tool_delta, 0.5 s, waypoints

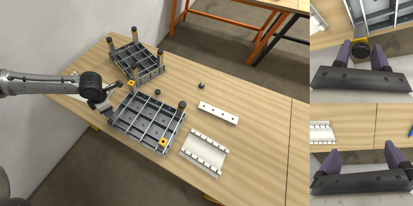R 539 397 53, 0 100 0, 92 0 -39, 94. L -220 543 281, 0 100 0, 56 0 -83, 46. Base. Head 23 60. Camera 707, 0 87 50, 100 0 0

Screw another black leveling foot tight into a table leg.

R499500500 L500500500500500374500 B500500501
